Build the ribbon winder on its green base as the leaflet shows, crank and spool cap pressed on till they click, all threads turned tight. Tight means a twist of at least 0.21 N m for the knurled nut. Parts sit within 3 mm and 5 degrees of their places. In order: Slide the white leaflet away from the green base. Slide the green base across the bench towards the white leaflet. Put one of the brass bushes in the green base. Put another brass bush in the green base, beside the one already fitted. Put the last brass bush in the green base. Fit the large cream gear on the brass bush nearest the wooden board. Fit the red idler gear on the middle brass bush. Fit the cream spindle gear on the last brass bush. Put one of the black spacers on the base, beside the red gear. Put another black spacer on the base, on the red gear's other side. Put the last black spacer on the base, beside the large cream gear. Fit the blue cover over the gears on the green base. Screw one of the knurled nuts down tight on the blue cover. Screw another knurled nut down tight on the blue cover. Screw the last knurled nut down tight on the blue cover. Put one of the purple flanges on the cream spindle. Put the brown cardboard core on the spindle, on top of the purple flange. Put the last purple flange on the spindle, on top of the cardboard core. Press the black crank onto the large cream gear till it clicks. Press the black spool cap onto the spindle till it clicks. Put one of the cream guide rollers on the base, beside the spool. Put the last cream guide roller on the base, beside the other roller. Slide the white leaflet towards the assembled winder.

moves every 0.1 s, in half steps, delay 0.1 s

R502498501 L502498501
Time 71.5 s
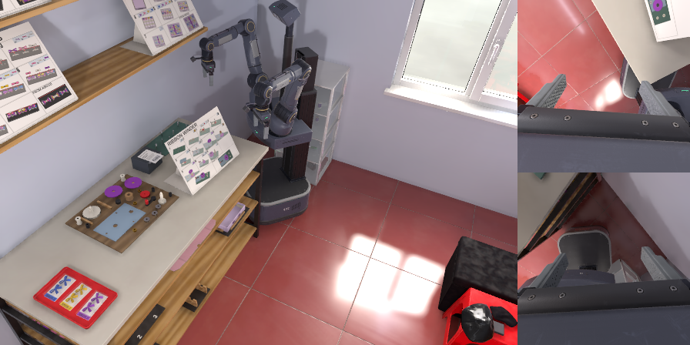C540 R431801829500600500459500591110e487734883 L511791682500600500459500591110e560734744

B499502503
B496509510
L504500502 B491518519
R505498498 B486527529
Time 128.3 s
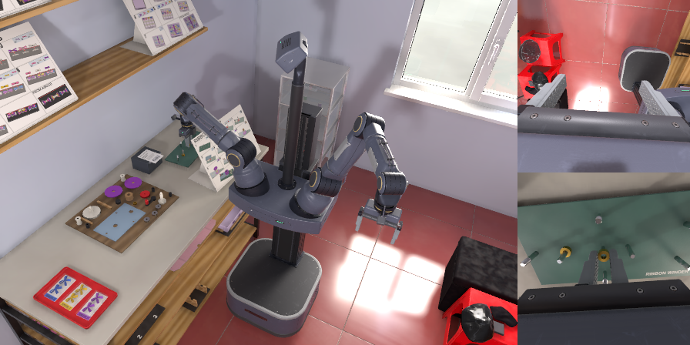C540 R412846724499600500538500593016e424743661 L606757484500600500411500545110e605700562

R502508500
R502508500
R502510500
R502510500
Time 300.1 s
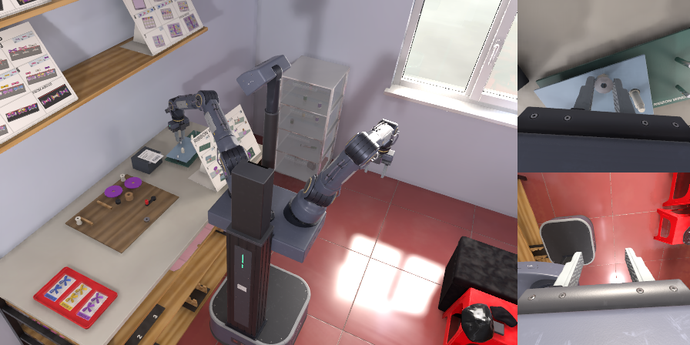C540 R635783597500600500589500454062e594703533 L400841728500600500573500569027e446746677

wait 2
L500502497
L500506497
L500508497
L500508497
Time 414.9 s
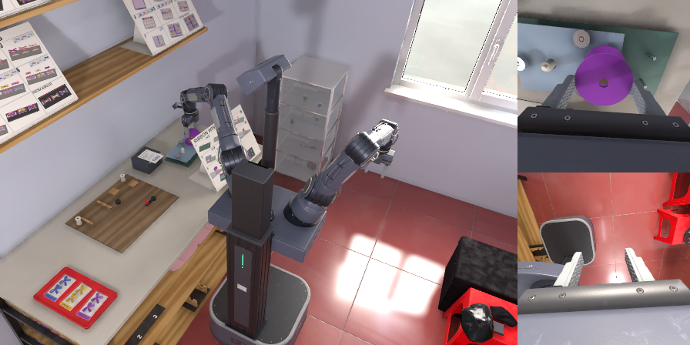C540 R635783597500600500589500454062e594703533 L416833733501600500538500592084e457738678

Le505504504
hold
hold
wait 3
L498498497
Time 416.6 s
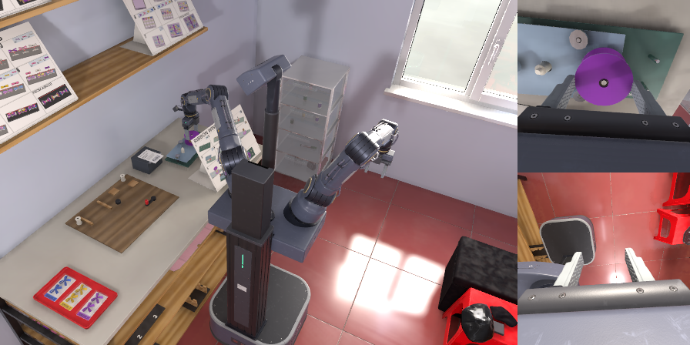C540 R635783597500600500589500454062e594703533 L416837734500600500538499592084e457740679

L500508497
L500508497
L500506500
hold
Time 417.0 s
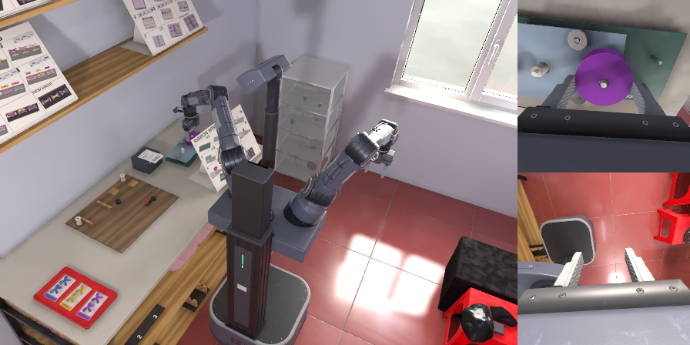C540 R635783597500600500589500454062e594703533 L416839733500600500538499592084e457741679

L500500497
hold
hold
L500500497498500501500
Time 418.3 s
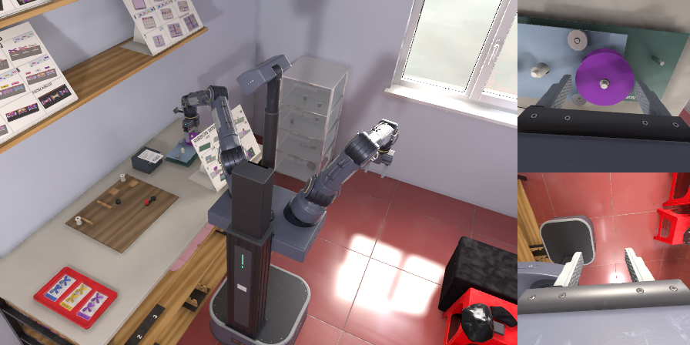C540 R635783597500600500589500454062e594703533 L416836733500600500538500592094e458738678

L487472452500512500460
L481488437500520500460
L479500428500528500461
L475506412500532500500
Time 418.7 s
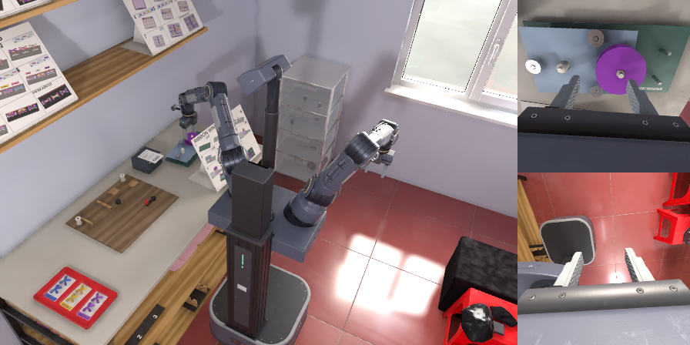C540 R635783597500600500589500454062e594703533 L413832723500600500549500587055e455730671

L472508401500534500500
L469510394500536500500
L468510392500536500500
L467508395500536500500
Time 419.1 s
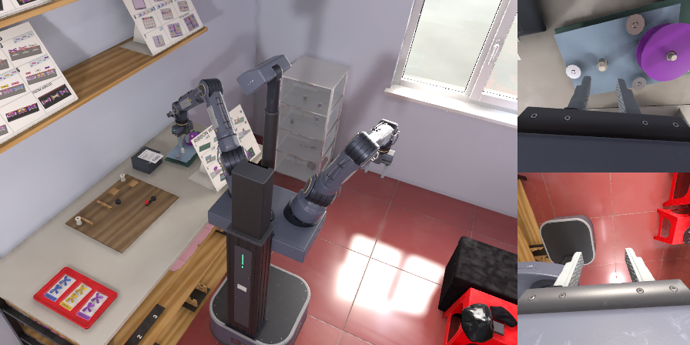C540 R635783597500600500589500454062e594703534 L406834699500600500571500570038e449722661

L467508395500536500500
L469508394498536501500
L469508394498534501500
L469508394500534500500
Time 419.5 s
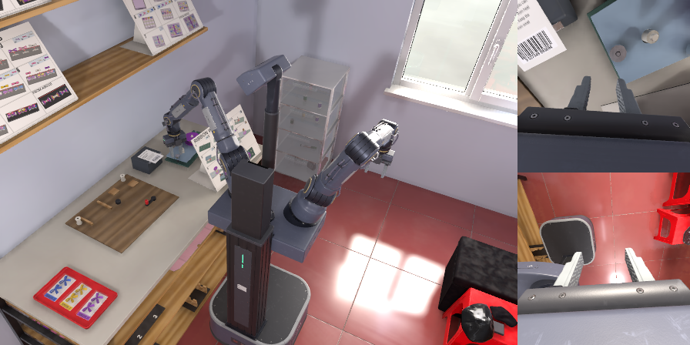C540 R635783597500600500589500454062e594703534 L400836680500600500586500552038e443718652

L469510394500536500500
L469510394500536500500
L469510397500536500500
L469508397500536500500
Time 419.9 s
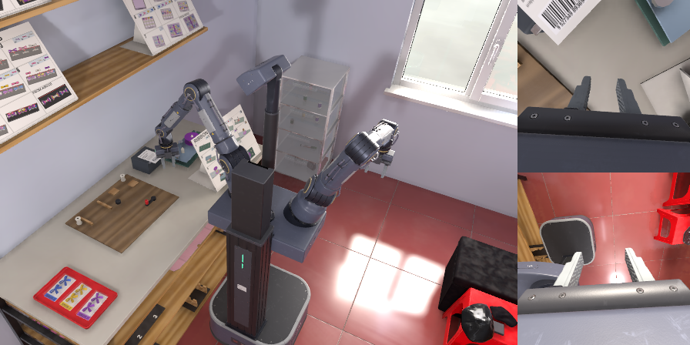C540 R635783597500600500589500454062e594703534 L393838658500600501596500528038e437717643

L470510395498536501500
L469510394498536501500
L471510400500534500500
L474508410500530500500
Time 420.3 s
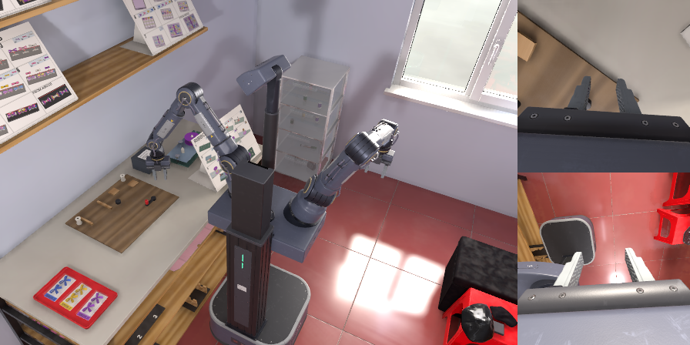C540 R635783597500600500589500454062e594703534 L387840636500600500600500503038e431718634

L479506424500526500500
L483504443498520501500
L488502464498512501500
L494500482500506500500
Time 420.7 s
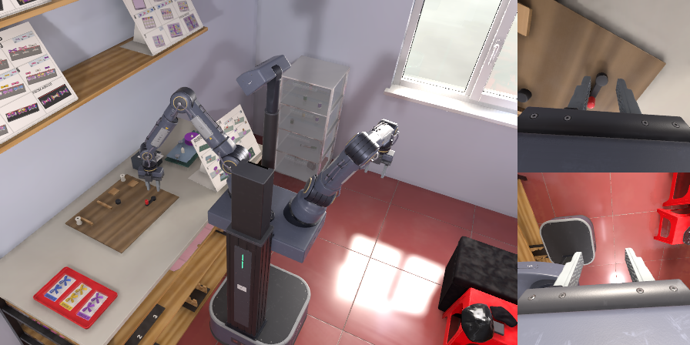C540 R635783596500600500589500454062e594703534 L382842622500600500599500486038e427719629

hold
L502500499
hold
hold
hold
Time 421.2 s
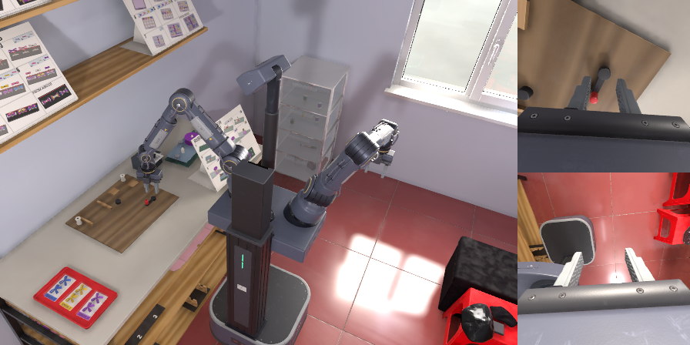C540 R635783596500600500589500454062e594703533 L382842620500600500599500484038e426719629

hold
L501498502
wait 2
L502500499
hold
L502506499500502500500
L502518496500504500500
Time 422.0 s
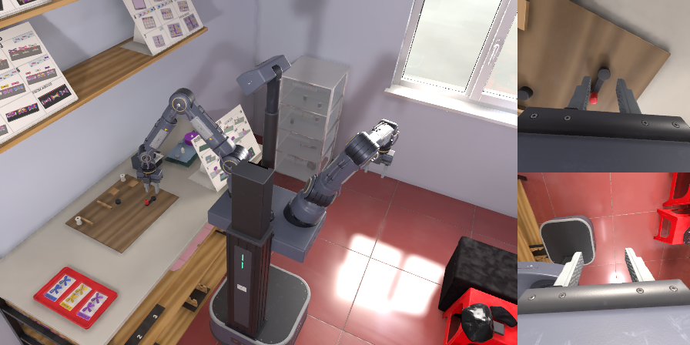C540 R635783596500600500589500454062e594703533 L382842620500600500599500484038e426720629

L501530494
L500538497
L500540500
L500536500
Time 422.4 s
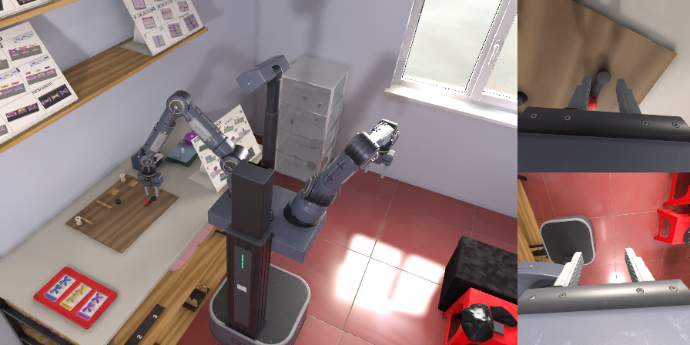C540 R635783596500600500589500454062e594703534 L382849620500600500598500483038e421724629

L500524500
L502510499
hold
hold
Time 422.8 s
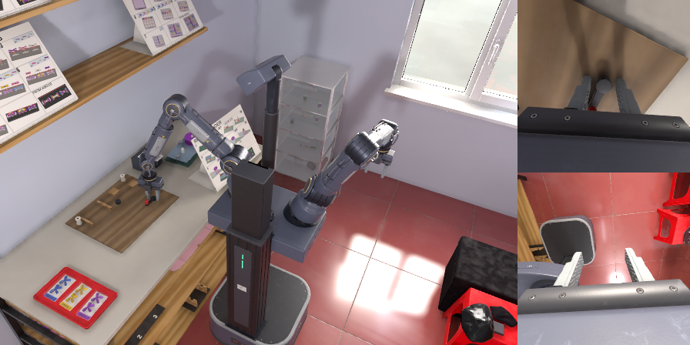C540 R635783596500600500589500454062e594703534 L382854620500600500598500483038e419727629

L500500500500500500476
hold
hold
hold
L502498499
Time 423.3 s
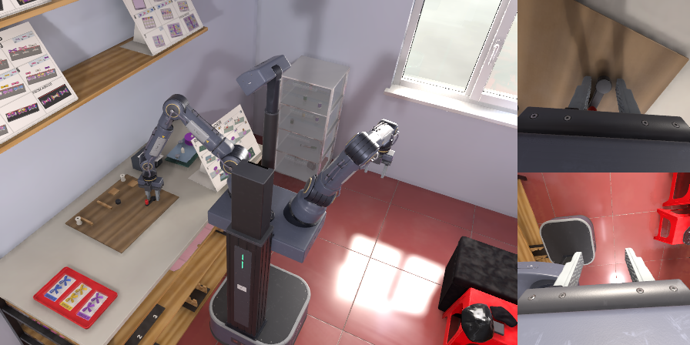C540 R635783596500600500589500454062e594703533 L382854620500600500598500483023e419727629

hold
hold
hold
L501476504
L505456516
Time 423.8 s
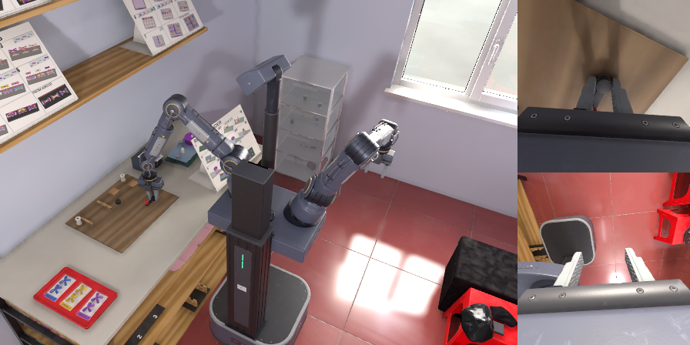C540 R635783596500600500589500454062e594703533 L382853620501600500598500483023e420726629

L514452549
L524464584500498500500
L529476603500496500500
L529484607500496500500
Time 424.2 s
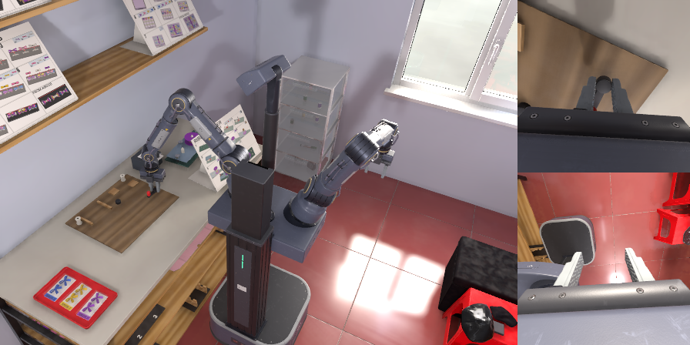C540 R635783596500600500589500454062e594703533 L385845632500600500599500484023e429720635

L529486607500496500500
L529486607
L528486606500498500500
L530486605500496500500
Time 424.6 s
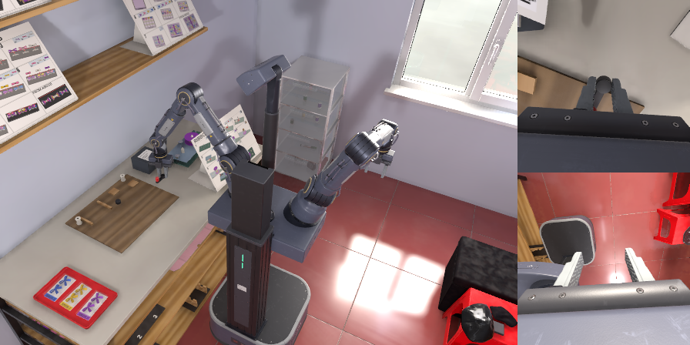C540 R635783597500600500589500454062e594703533 L392841658500600500599500486023e435719643

L529486607
L529486607502496499500
L529486607
L528486606500496500500
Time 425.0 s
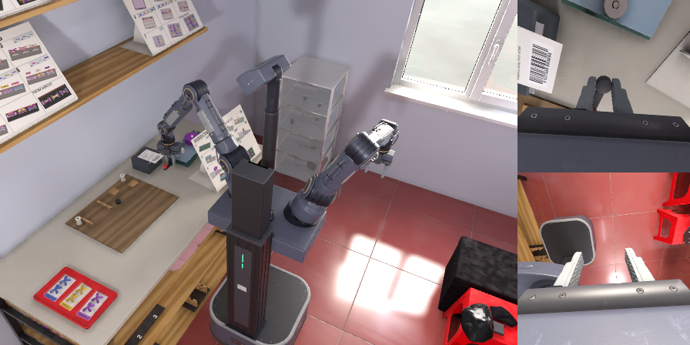C540 R635783597500600500589500454062e594703533 L397839678500600500599500489023e440720652

L529486603
L527486601501498502500
L525488591503496500500
L521492576
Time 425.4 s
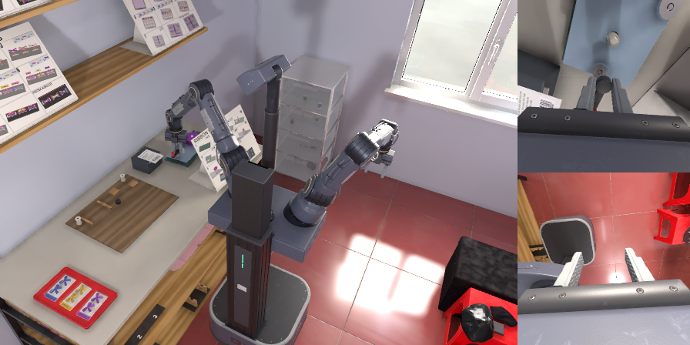C540 R635783597500600500589500454062e594703533 L403836700500600500600500491023e444725660

L513504548
L506514525
L502512506
hold
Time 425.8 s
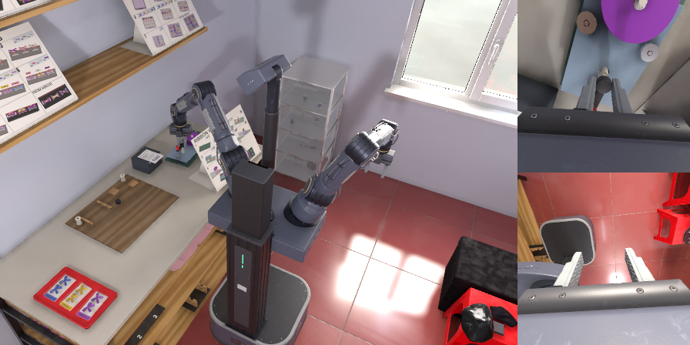C540 R635783597500600500589500454062e594703533 L406838710500600500600500492023e444728664

hold
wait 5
L499498498
hold
hold
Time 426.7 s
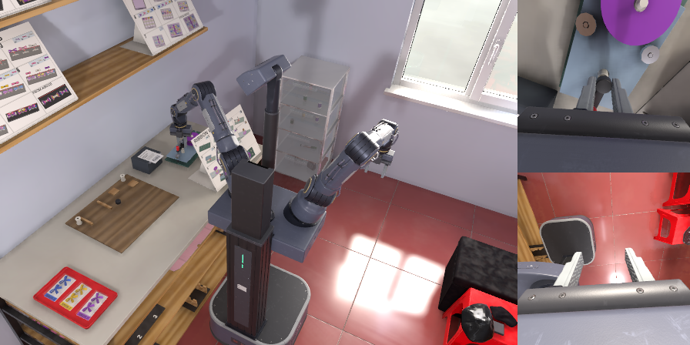C540 R635783597500600500589500454062e594703534 L406838710500600500600500492023e444728664

L500498497
L500500497
L499504498
L500508500
L502508499
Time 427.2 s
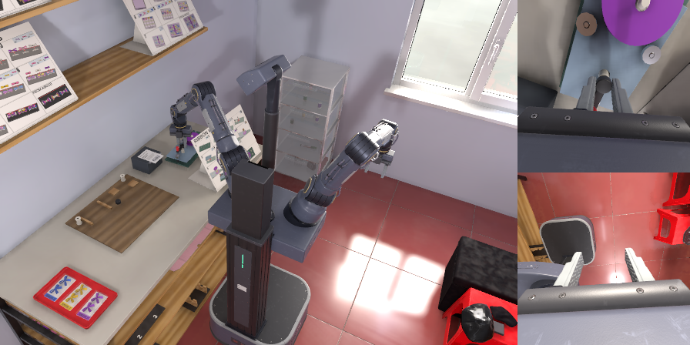C540 R635783597500600500589500454062e594703533 L406839710500600500600500492023e444729665

L500508497
L500510497
L500512497
hold
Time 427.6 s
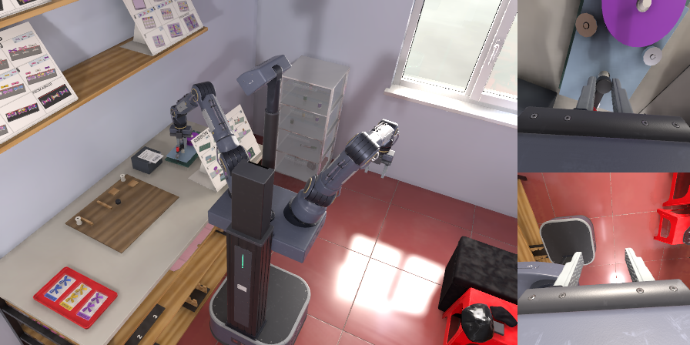C540 R635783596500600500589500454062e594703534 L406840710500600501600500492023e444729665

L499500498
L500498497
hold
hold
